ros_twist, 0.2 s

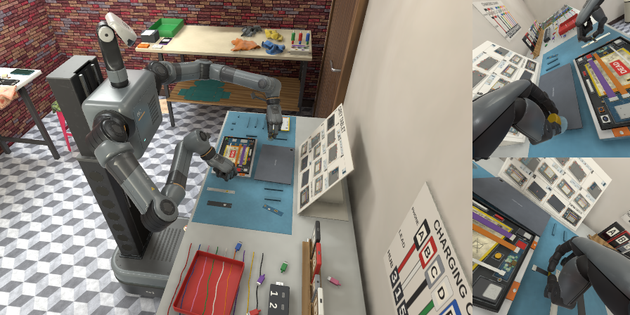R 421 -23 37, 2 0 -100, 98 -19 2, 0, tips 17 36 108, 25 56 109, 6 45 63, -13 42 57. L 591 258 81, -3 -3 -100, -32 95 -2, 14, tips 16 -29 124, 25 -60 125, 6 -59 125, -14 -43 56. Base. Camera 603 -930 950, -11 75 -65, 99 14 -1

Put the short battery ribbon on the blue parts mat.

right_twist: {linear: {x: -0.001, y: -0.037, z: -0.101}, angular: {x: 0.00, y: 0.00, z: 0.00}}
right_gripper: {position: 0.000}
right_thumb: {thumb_x: 0.000, thumb_y: 0.000, thumb_z: 0.000}
right_index: {index_x: 0.000, index_y: 0.000, index_z: 0.000}
right_middle: {middle_x: 0.000, middle_y: 0.000, middle_z: 0.000}
right_ring: {ring_x: 0.000, ring_y: 0.000, ring_z: 0.000}
left_twist: {linear: {x: 0.000, y: 0.000, z: 0.000}, angular: {x: 0.00, y: 0.00, z: 0.00}}
left_gripper: {position: 0.000}
left_thumb: {thumb_x: 0.000, thumb_y: 0.000, thumb_z: 0.000}
left_index: {index_x: 0.000, index_y: 0.000, index_z: 0.000}
left_middle: {middle_x: 0.000, middle_y: 0.000, middle_z: 0.000}
left_ring: {ring_x: 0.000, ring_y: 0.000, ring_z: 0.000}
cmd_vel: {linear: {x: 0.000, y: 0.000}, angular: {z: 0.00}}
